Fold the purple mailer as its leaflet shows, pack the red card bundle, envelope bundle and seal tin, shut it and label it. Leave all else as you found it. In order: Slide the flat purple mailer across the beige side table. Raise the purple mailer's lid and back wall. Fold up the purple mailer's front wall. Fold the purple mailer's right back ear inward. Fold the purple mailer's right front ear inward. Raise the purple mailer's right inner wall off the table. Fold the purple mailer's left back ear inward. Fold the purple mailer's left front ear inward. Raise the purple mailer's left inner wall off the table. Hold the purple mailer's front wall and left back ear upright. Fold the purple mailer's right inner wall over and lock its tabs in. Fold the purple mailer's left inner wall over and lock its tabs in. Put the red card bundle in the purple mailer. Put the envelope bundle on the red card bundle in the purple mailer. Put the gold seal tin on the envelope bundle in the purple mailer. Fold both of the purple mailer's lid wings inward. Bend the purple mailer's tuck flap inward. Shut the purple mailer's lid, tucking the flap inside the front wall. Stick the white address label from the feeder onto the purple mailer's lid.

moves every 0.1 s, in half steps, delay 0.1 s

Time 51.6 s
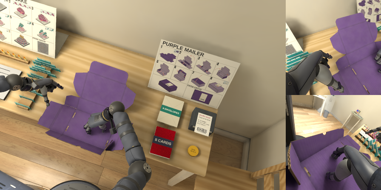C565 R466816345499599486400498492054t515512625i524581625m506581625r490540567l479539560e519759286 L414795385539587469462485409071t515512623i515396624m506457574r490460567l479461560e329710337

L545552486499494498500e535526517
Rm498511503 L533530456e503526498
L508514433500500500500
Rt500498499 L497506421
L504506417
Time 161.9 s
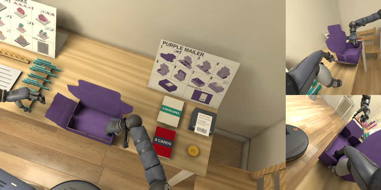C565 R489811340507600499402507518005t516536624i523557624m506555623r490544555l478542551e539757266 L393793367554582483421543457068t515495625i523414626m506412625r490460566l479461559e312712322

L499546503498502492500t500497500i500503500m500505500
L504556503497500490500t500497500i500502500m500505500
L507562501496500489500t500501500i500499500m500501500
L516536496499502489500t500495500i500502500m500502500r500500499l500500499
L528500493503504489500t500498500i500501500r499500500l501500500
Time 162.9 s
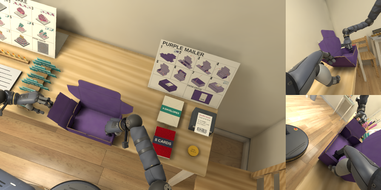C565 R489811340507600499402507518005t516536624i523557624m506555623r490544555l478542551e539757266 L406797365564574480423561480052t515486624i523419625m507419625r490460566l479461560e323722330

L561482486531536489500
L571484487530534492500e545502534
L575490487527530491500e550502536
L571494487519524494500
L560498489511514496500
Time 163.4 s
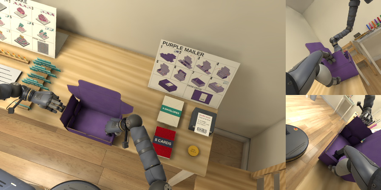C565 R489811340507600499402507518005t516536624i523557624m506555623r490544555l478542551e539757266 L422793362564574480428567517055t515488625i523418625m506418625r490460566l479461560e332723337

L547502490506506499500
L535508489
L530512492500502500500
L531518494500504500500i501498501
L531522494501506502500
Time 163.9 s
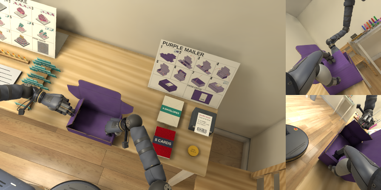C565 R489811340507600499402507518005t516536624i523557624m506555623r490544555l478542551e539757266 L433795360564574480430567523054t515488625i523420625m506419625r490460566l479461560e339726340

L528526496501508506500
L521528497504508511500i500498500m500499501
L517528497506506519500
L512528498510504526500
L509526500511504533500t500499500
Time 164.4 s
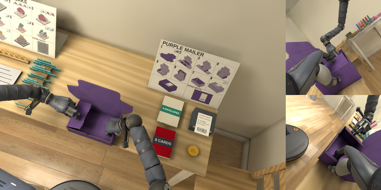C565 R489811340507600499402507518005t516535624i523556624m506554623r490544555l478542551e539757266 L438802359555581479425559530055t515488625i524417626m506418625r490460566l479461560e347727344

L506520499512504534500i500501500m501500500
L503516501514502533500i499500500
L501512502512502530500t500495500i500502500m500503500r500500499l500500499
L501508502511502524500t500493499i500504499m500504499r500500497l500500498
L501504502506502515500i500504499l501500497
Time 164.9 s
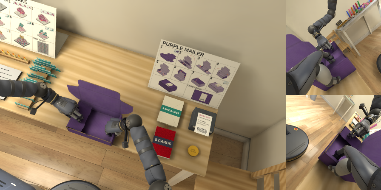C565 R489811340507600499402507518005t516535624i523556624m506554623r490544555l478542551e539757266 L438806359530595487413532537052t515485625i524418625m507418625r490460566l478461559e353717348

Lt500503500i500501500m500502500r500500501l501500501e500498500
hold
Li500501501m499501501
Lt500502500
Lm499502500
L501502502501500502500t500497500i500501500m500501500
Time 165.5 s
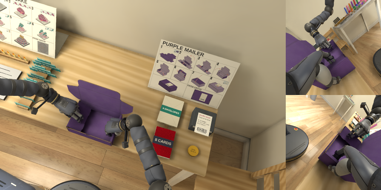C565 R489811340507600499402507518005t516535624i523556624m506554623r490544555l478542551e539757267 L438807359526596489412528538053t515486624i524419626m506419626r490460566l479461560e354715349

Ri499494498m500496499 L502504499503500505500t501492499i500504499m500504499r500500499l500500499
L504504495505502509500r500500498l500500498
L505504493506502515500t500494499m500505499
L505504493508502518500t500496500i500504500m500504500r500500498e523478508
L506506494507502521500m500504500l500499499e525478507
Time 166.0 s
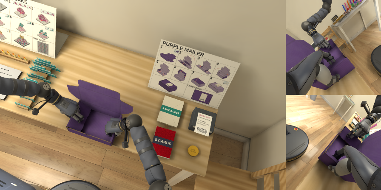C565 R489811340507600499402507518005t516535624i523556624m507554624r490544555l478542551e539757267 L438807358520598492411521540042t516479623i524421625m506421625r490460564l479461558e357712350

L503508496509500525500t500497500i500504500m500504500r500499499e537470509
L501510497512500530500t500497500i500503500e549460509
L500510500515500531500t500497500i500503500m500503500e559454508
L498512501514500529500t500497500i500503500m500503500e567458506
L497510502513500527500t500497500i500503500m500503500e565462502
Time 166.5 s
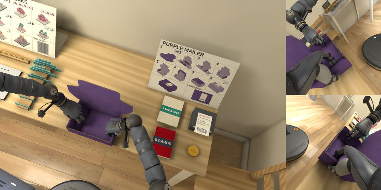C565 R489811340507600499402507518005t516535624i523556624m507554624r490544555l478542551e539757266 L438809358496600502409496541034t516475624i523426625m506426625r490459563l478460557e367703352

L497506502510500522500t500497500i500503500m500503500e550470499
L497504502506500515500t500497500i500503500m500503500
Li500504500m500503500
Lt500497499i500504500m500503499
Lm500503499e496502500
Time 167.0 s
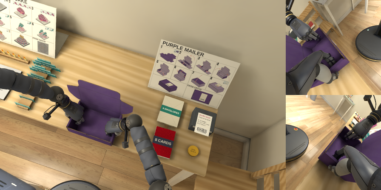C565 R489811340507600499402507518005t516535624i523556624m507554624r490544555l478542551e539757267 L436810358480598509411478540026t516470624i524429625m506429625r490459563l478460557e378696352

L497502502501502502500
hold
hold
L498504501
hold
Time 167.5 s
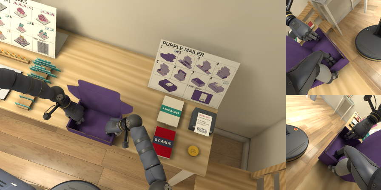C565 R489811340507600499402507518005t516535624i523556624m507554624r490544555l478542551e539757267 L437810358480597510411478540024t516469623i524429625m506430625r490459563l478460557e379696352

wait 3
L497502502495500491500e460524502
L495500503491500484500e428548502
L493498504489500476500t500498500i500503500m500502500
L493496504489500472500t500499500e411566488
L493496504487500473500i500504499e417568483
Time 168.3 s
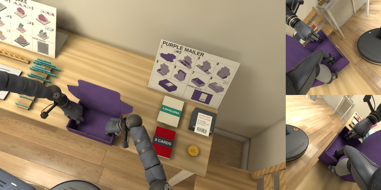C565 R489811340507600499402507518005t516535624i523556624m507554624r490544555l478542551e539757266 L436810358490599505410488541023t516468623i524429625m506431624r490459563l478460557e367704352

L491496505487500473500t500498500i499505499m500503500e435562482
L492496507489500476500t500497500m500504499e448550481
L492496507491500480500t500496499i499506499m500504499r500500499e463538484
L496498505496500489500t500495499i500506499m500505499l501500499e478518489
L499500503501500497500t500494499i500507499m500506499
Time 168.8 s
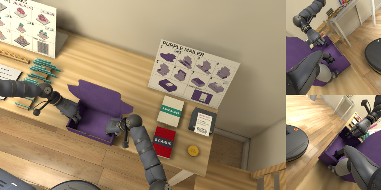C565 R489811340507600499402507518005t516535624i523556624m507555624r490544555l478542551e539757266 L436809358511599495410512541019t516466623i523431625m506433625r490459563l478460557e352718348

L503500501505500509500t500494498i500507498m500506498r500500499
L503500501506500515500t501492497i499508498m500507497
L501500502504500511500t501490497i499509498l500500499
Lt501489497m500507498
Lt501487496i499509498r500500499
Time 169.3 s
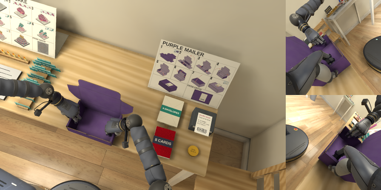C565 R489811340507600499402507518005t516535624i523556624m507555624r490544555l478542551e539757267 L436809358505600498409506542016t516465623i524433625m506435624r490459562l479460556e355714349

Rt501512496m499495497 Lt501486496m500507498
Lt501485495i499510497m499508497r500499499
Lt501489496i499508498m500507498
Lt500496498i500503499m500502499r499500500
Lt500501500i500499500m500499500r500501501
Lt500502500i500498500m500498500
Lt500502500i500498500m500498500
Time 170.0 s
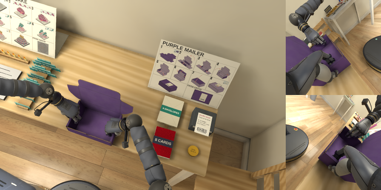C565 R489811340507600499402507518005t516535624i523556624m506554623r490544555l478542551e539757267 L436809358505600498409505541018t516466623i524432625m506434625r490459561l479460555e355714349

hold
L500502500501500502500
L503504498506500510500
L506504499509500520500
L510504497512500530500e563450515
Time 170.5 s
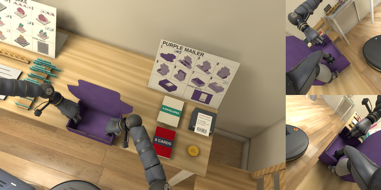C565 R489811340507600499402507518005t516535624i523556624m506554623r490544555l478542551e539757267 L435809358502600499409502541022t516468623i524429625m506431625r490460561l479460555e357712350

L510506497514500533500t499501501m500499500r500500505l500501505e570454514
L506506499512500525500t500496499i499504499m500504499r500500504l500501504e554468506
L503504501508500514500t502479493i498512497m499511496r500500501l500500501
Lt504466484i498519495m499518493r500500497l501500497e507496501
L498502501t505464481i498520494m499520492l501499497
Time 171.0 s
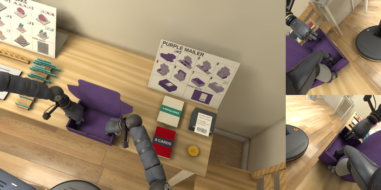C565 R489811340507600499402507518005t516535624i523556624m506554623r490544555l478542551e539757267 L436810358480598510411478540020t515467623i523432625m506432625r490460564l478461558e371703352

Lt505463481m499520491r500500497l501499498
Lt505464481i498518494m499519492r500500497l501499498
Lt505466482i498516495m500514494r500499497l500500498e496506500
Lt505466481m500510496l500500498
L504500500498500497500m500511496r500499497l500500498e485516497
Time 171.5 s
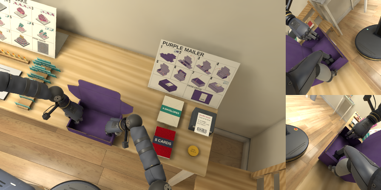C565 R489811340507600499402507518005t516535624i523556624m506554623r490544555l478542551e539757266 L436810358480597510411477540004t515461622i523441623m505442622r490459560l479460554e370704352

L504498500496500493500l500499498e473522497
L504498500495500491500i497514494r499499498e472526495
Re497498499 L503498498494500490500e467528494
Rt501513496m500497499 L503498501493500483500
L498498501490500478500
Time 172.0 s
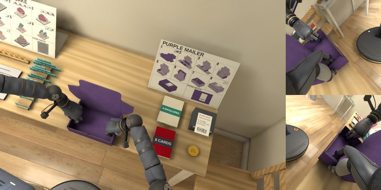C565 R490811340507600499402507518005t516534624i523555624m506553623r490544555l478542551e539757266 L436810358487599506410486541004t515460622i522440624m506442623r490458557l478459552e360712350

L499494503488500475500
L499496503488500475500t504469482m500512494r500499499l500499499
L497496504488500475500
L497494502489498476500
L497496502491498484500
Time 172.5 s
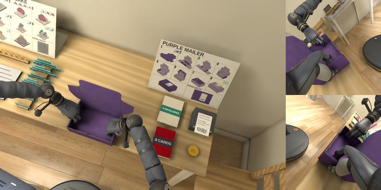C565 R490811340507600499402507519005t515534624i523555624m506554623r490544555l478542551e539757266 L436809359508600497410509542003t516460622i522441624m507442623r490456556l478458551e349722346

hold
L503500501500498504500
L504502500505498513500
L504502500502498512500
hold
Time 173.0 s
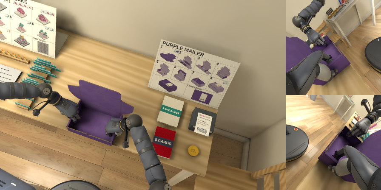C565 R490811340507600499402507518005t515534624i523555624m506554623r490544555l478542551e539757266 L435809359507600498409507542003t516460622i522441624m507442623r490456555l478458551e351720347

L502502499499500503500
hold
Lt503465481i499517494m498515493
hold
Lt502468483i498515494m499514493
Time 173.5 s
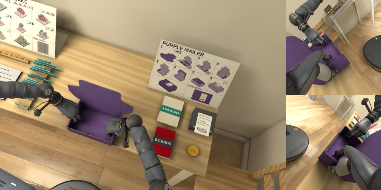C565 R489811340507600499402507518005t515534624i523555624m506554623r490544555l478542551e539757266 L435809359505600498409505541003t516459622i523440624m505442624r490456555l478458551e351720347

L502504499502500508500t500475488i498511496m501510495
L501510497505500513500t499480492i499508497m502507497
L503512496507500512500t499484494i500507498m501505498
L501516497506500510500t498486494i500505498m500504498
L499520498t498488495i500504499m500503499
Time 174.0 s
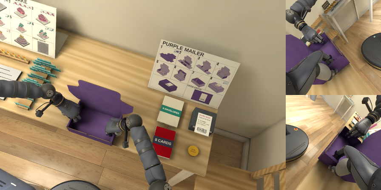C565 R489811340507600499402507518005t515534624i523555624m506554623r490544555l478542551e539757267 L435810358499600501409498541004t515460623i523440625m506442624r490456556l478458551e354717348

L496524497t498489496i500503499m500502499
L496528497t498490497m500502500
L496528497t501490497i499504499m500503499
L496530497497500504500t501490497i499503499
Lm500502499
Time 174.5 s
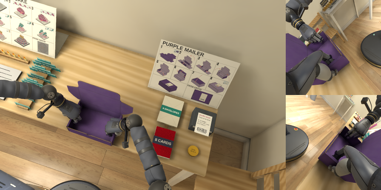C565 R489811340507600499402507518005t515534624i523555624m506554623r490544555l478542551e539757267 L436811358497600504409496541005t515462623i524441624m506442624r490457554l478458550e356716349

L495528498t501490497
hold
hold
R501504497 L493512495t501489496
R499498494 L492502493t501488495i500503499m500502499
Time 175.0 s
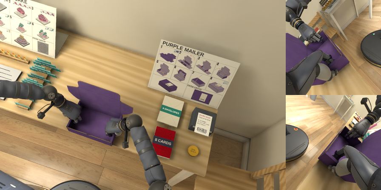C565 R489811340507600499402507518005t515535624i523556624m506554623r490544555l478542551e539757266 L436811358496600504409495541006t515462624i523441624m506442624r490457554l478458551e356716349

R499496489 L492498486t501488496m500503499
R497494486 L492494482i499504499
R495494480 L489494476i499505499
R492496477 L491496475m500505498
R495498482 L494498481
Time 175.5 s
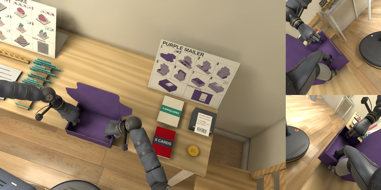C565 R488810336507600499402507518005t515535624i523556624m506555624r490544556l478542551e540757264 L434810354495600503409495541005t515461623i523440625m506442624r490456555l478458551e355714349

R498498488500498500500 L496498489
L497500495500498500500
hold
L499500498500500500500
Rm499495497 L500500500
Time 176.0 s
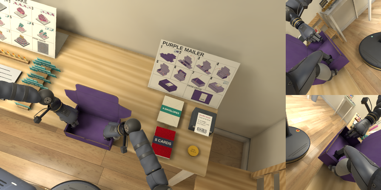C565 R488810334507600499402507517005t515536624i523557625m506555624r490544556l478542551e541757262 L433810352495600502409495540005t515461623i523440625m506442624r490457555l478458551e353712349

B501500500
B509500500
B523500500
B539500499
B550500499
B554500499
